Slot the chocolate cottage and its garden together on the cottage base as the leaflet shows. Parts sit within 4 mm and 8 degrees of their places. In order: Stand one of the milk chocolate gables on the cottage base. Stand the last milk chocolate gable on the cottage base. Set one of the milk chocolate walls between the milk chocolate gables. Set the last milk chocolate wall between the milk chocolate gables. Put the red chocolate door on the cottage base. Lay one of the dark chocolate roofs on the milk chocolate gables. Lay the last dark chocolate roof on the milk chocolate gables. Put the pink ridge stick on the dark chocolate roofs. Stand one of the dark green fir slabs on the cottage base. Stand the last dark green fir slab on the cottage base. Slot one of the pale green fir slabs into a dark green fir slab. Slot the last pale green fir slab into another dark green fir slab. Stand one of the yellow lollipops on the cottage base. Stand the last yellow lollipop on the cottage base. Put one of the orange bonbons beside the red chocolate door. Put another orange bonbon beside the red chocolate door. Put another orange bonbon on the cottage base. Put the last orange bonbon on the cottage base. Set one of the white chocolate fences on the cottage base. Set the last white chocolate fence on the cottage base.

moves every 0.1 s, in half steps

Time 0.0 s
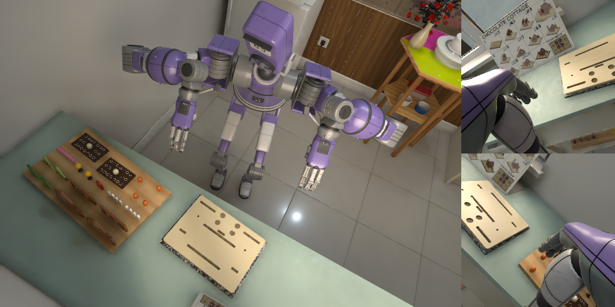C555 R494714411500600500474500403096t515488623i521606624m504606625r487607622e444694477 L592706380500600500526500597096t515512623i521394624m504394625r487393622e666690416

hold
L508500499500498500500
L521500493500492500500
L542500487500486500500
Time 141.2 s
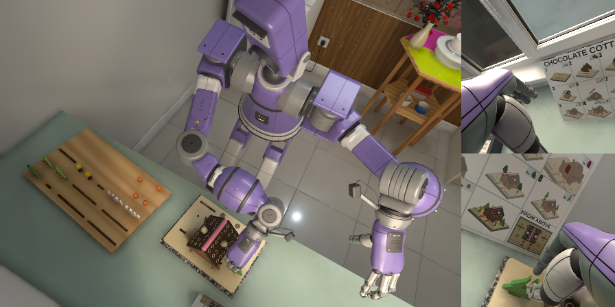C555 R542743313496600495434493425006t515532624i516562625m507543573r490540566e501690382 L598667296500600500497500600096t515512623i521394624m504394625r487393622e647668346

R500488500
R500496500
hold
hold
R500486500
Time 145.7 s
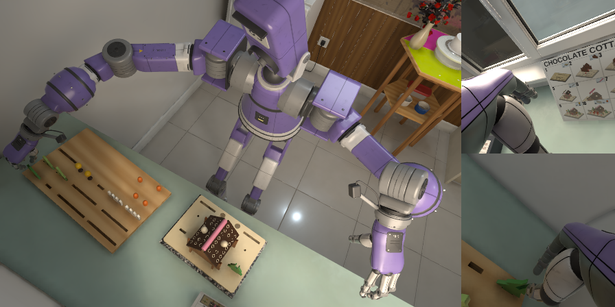C555 R365741389481597515437500422006t515532624i516562625m507543574r490540566e438675453 L598667296500600500497500600096t515512623i521394624m504394625r487393622e647668346

R496500502
hold
hold
R500510500
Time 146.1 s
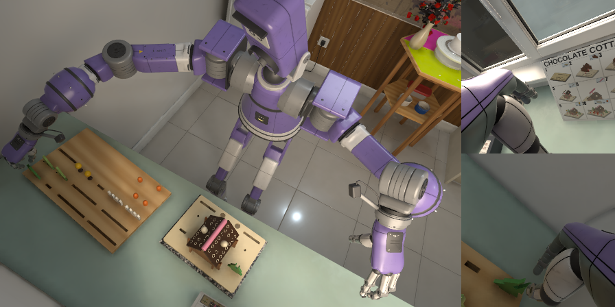C555 R364741389481597515437500423006t515532624i516562625m507543574r490540566e438675452 L598667296500600500497500600096t515512623i521394624m504394625r487393622e647668346

R500520500
R500528500
R498530501
R500528500
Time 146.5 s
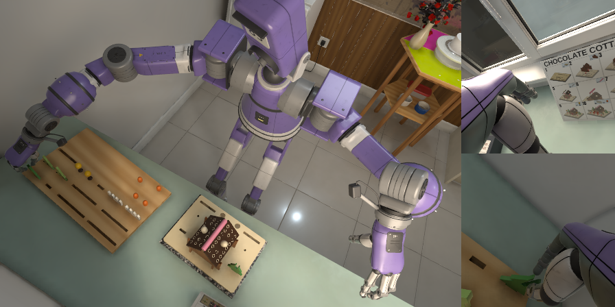C555 R364747389481597515437500423006t515532624i516562625m507543574r490540566e438678451 L598667296500600500497500600096t515512623i521394624m504394625r487393622e647668346

R500522500
hold
R500504500
hold
Rt500504500i500495500
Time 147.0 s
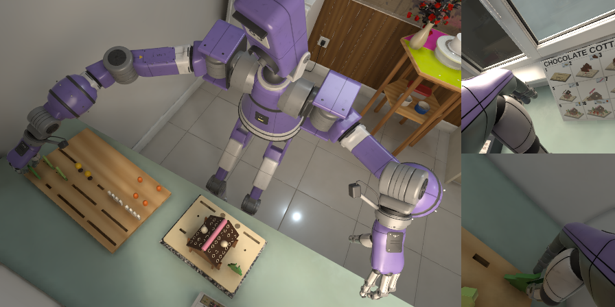C555 R364749389481597515437500423005t515532624i516562625m507543574r490540566e439679450 L598667296500600500497500600096t515512623i521394624m504394625r487393622e647668346

hold
Rt500504500i500495500
Rt500504500i500495500
Rt500504500i500495500
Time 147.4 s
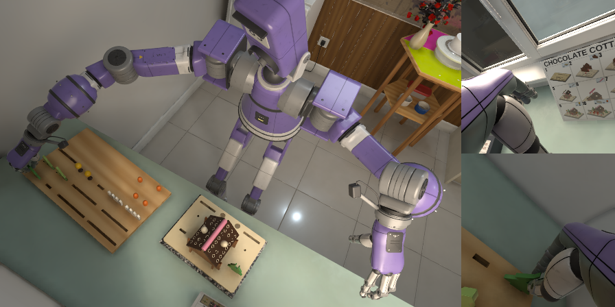C555 R364749389481597515437500423000t515537624i516555626m507543574r490540566e439679450 L598667296500600500497500600096t515512623i521394624m504394625r487393622e647668346

Rt500504500i501495499
R500494500t501501500
R500486500t501506498i501493498m500500499r500500499
R500480500t501510496i501490496m500500497r500500497
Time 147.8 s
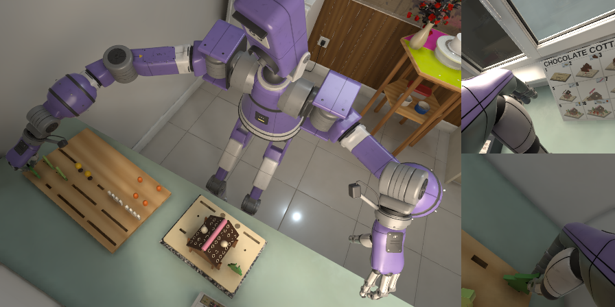C555 R364747389481597515437500422000t515538624i516553626m507544573r490540565e439679450 L598667296500600500497500600096t515512623i521394624m504394625r487393622e647668346

R500478500t501512496i502489496
R500482500t501512496i502488496m500500497r500500497
Rm500500497r500500497
Rm500500497
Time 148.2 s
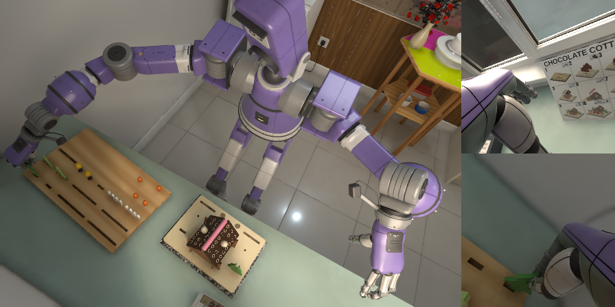C555 R364744389481597515437500423000t515540624i517551625m507544569r490540561e438677452 L598667296500600500497500600096t515512623i521394624m504394625r487393622e647668346

Ri502490496m500500497r500500497
hold
R506496498m500500497r500501497
R516486496
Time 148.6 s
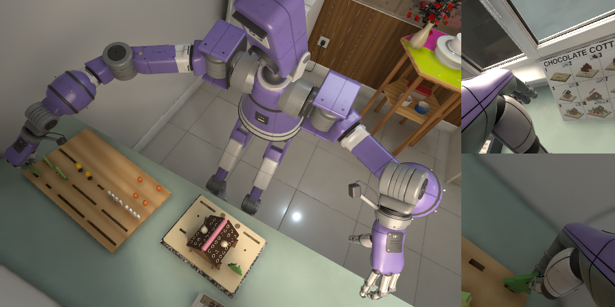C555 R365744388481597515437500422000t515540624i517552626m507544565r490541558e438677452 L598667296500600500497500600096t515512623i521394624m504394625r487393622e647668346

R537480489m500500497r500501498
R563482479e498478531
R583486470499500498500e500478530
R598488466t503512496i502488495m500501499r500502499
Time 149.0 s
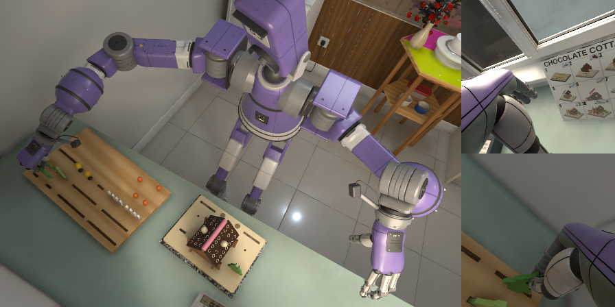C555 R380740384481597515437499423000t515540624i517552625m507544563r490542556e438673458 L598667296500600500497500600096t515512623i521394624m504394625r487393622e647668346

R602492464498502496500
R602494464
R604496464
R602496464499500498500
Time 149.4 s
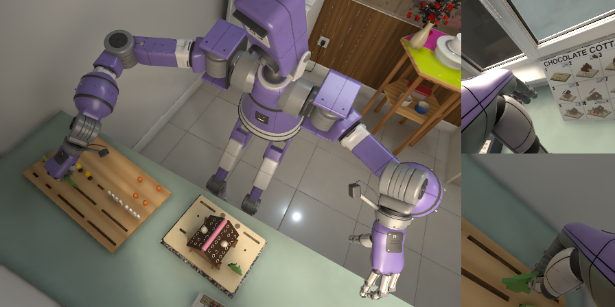C555 R402738376482597514436499423000t515540624i518551625m507545563r490543556e438672461 L598667296500600500497500600096t515512623i521394624m504394625r487393622e647668346

R603494462497500497500e498498479
R605494461
R606492463
R602494464499502498500
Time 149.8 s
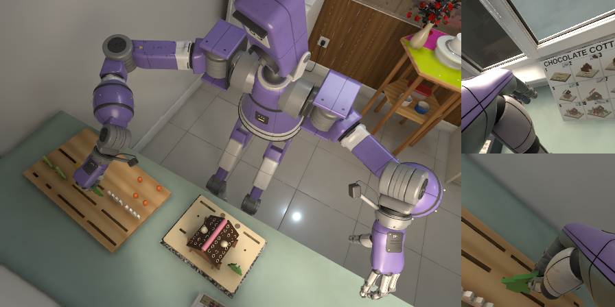C555 R426737368483598512436499423000t515540624i518551625m507545563r490543556e438673456 L598667296500600500497500600096t515512623i521394624m504394625r487393622e647668346

R602494464
R602496464499500498500e504504442
R604494464499500498500
R606494463499500498500
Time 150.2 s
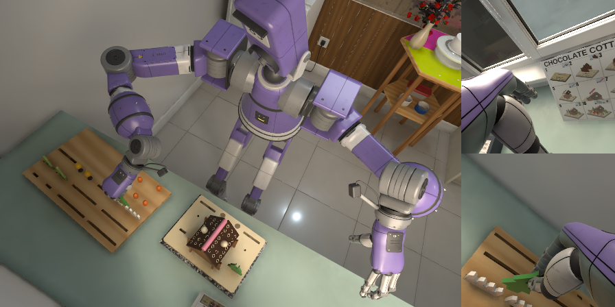C555 R448735360484598511435498424000t515540624i518551625m507545563r490543556e439675444 L598667296500600500497500600096t515512623i521394624m504394625r487393622e647668346

R604496464498500496500
R602494464e521508420
R603494462499500498500e529506412
R605494461497500499500e537510411
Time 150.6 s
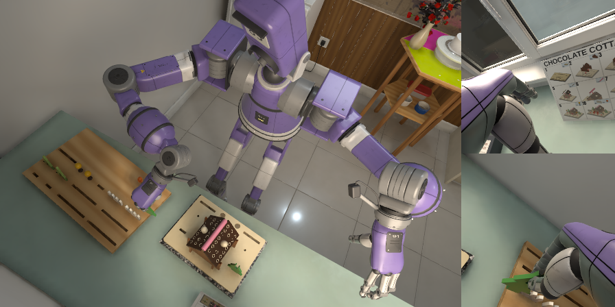C555 R471734353486599510435498424000t515540624i518551625m507545563r490543556e444677426 L598667296500600500497500600096t515512623i521394624m504394625r487393622e647668346

R604498464e545514415
R605504466e553518413
R593516468499502498500e553522424
R579534472t503512496e551528440
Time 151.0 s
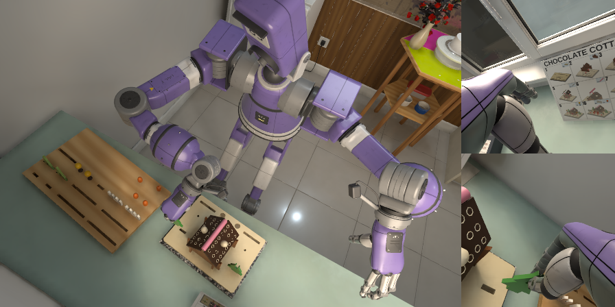C555 R493737345487599509434498425000t515540624i518551625m507545563r490543556e455681408 L598667296500600500497500600096t515512623i521394624m504394625r487393622e647668346

R553540481
R527536491
R507526497
R502512499
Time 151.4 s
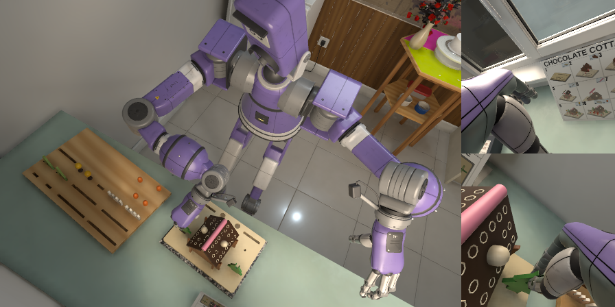C555 R498743344487599509434498425000t516540624i518551625m507545563r490543556e460686403 L598667296500600500497500600096t515512623i521394624m504394625r487393622e647668346

hold
hold
hold
R498500501498502501500
R499500503497504503500t504512496i500489496
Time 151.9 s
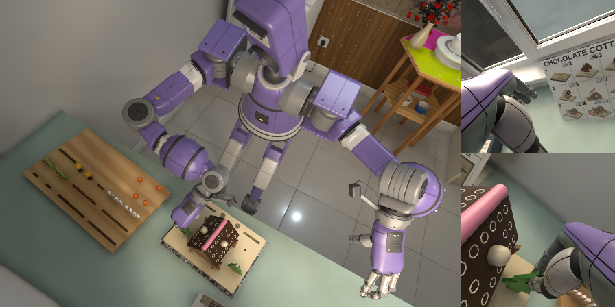C555 R498743343487599509434498425000t516540624i518551625m507545563r490543556e460686403 L598667296500600500497500600096t515512623i521394624m504394625r487393622e647668346

R501500502496508506500
R501500502497510508500
R499500503497508508500t504510496i501491496
R499500503498506505500t503506498i501495498
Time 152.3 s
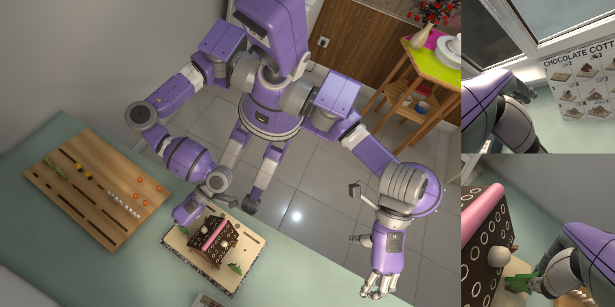C555 R498743344482598507430492429000t516540624i517552625m507545563r490543556e462687402 L598667296500600500497500600096t515512623i521394624m504394625r487393622e647668346

Rt500504498m500500501r500499501
Rm500500502r500499502
Rm500500502
Rt501505499m500500502r500499502
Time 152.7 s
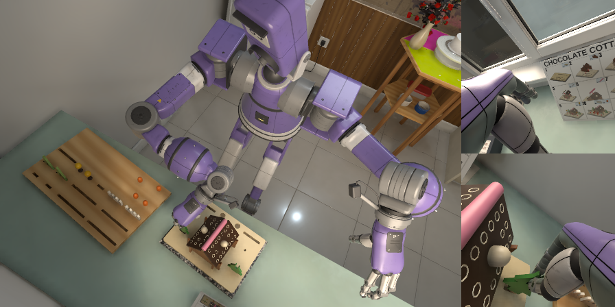C555 R498743344482598507429491430000t515539624i517552625m507545564r490542557e463687402 L598667296500600500497500600096t515512623i521394624m504394625r487393622e647668346

hold
R501502497499496498500
R501502497499490498500
R500502500499488498500
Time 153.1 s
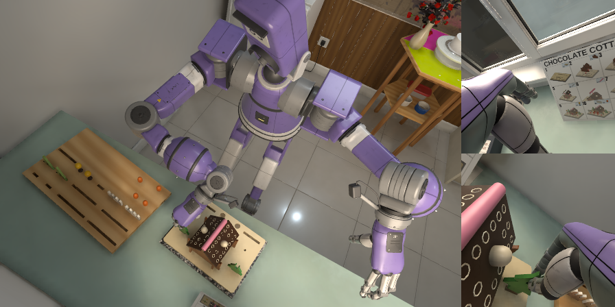C555 R498744344482598506431492428000t515539624i517552625m507545565r490542558e462687402 L598667296500600500497500600096t515512623i521394624m504394625r487393622e647668346

R500500500499490498500
R499500498499494498500
hold
hold
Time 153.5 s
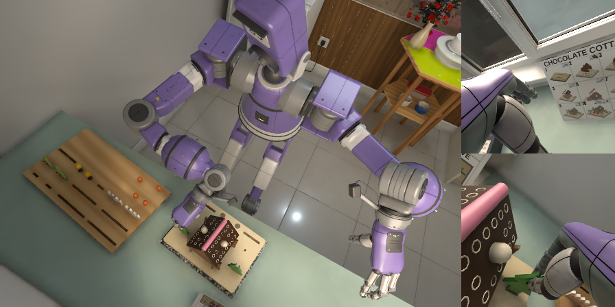C555 R498744343483598504435492425000t515539624i517552625m507545565r490542558e461687403 L598667296500600500497500600096t515512623i521394624m504394625r487393622e647668346

hold
R501502502
R501504502502502499500
R500506500504502498500
R500508500
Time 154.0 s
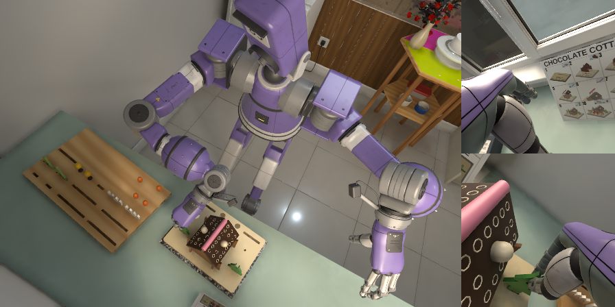C555 R498745344484598506434494425000t515539624i517552625m507545565r490542558e461687403 L598667296500600500497500600096t515512623i521394624m504394625r487393622e647668346

R500510500
R500508500
R500508500e500496496
R500508500e501496497
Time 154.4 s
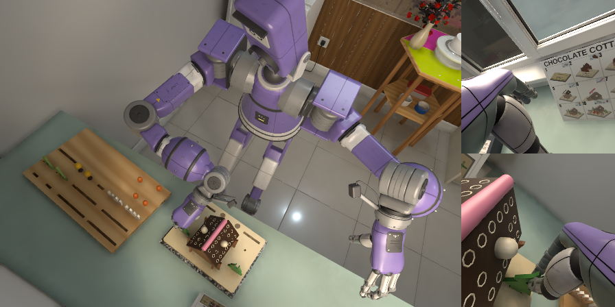C555 R498747344484598506434494425000t515539624i517552625m507545565r490542558e461688403 L598667296500600500497500600096t515512623i521394624m504394625r487393622e647668346

R500506500t503505498
R500500500t503507498i501493498
hold
Rm500500499r500501499
Rt502507498i501494498
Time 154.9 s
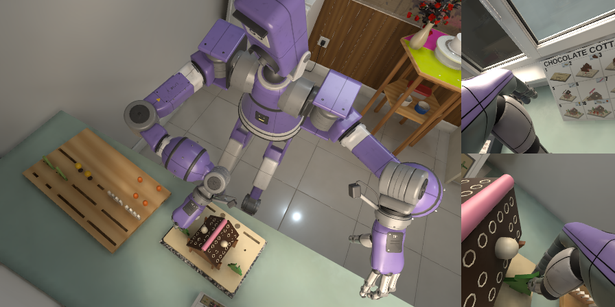C555 R498747344484598506434494425000t515539624i517551626m507545565r490542558e461687403 L598667296500600500497500600096t515512623i521394624m504394625r487393622e647668346

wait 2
Rt501504499i500497499
Rt500501500i500499500
Rt500499500i500501500
Rt501499500i500502500
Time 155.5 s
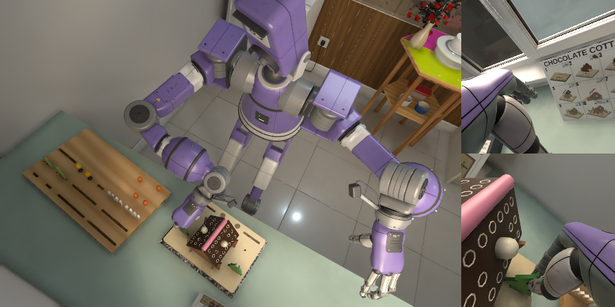C555 R498747344484598506434494425000t515537625i517552626m507545565r490543558e461687403 L598667296500600500497500600096t515512623i521394624m504394625r487393622e647668346

Rt501498500i500502500
Rt501499499i499505500
Rt501495499i498515500m500499503r500499503
Rt501494500i498517500m500499506r500499505
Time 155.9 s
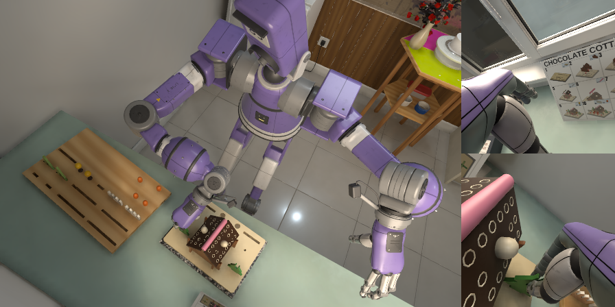C555 R498747344484598506434494425001t515534624i516555626m507544565r490542558e461688403 L598667296500600500497500600096t515512623i521394624m504394625r487393622e647668346

Rt500496500i499509498m500499507r500498506
Rt500501500i500501499r500499505
R500496500i500497500
R500484500m499500502
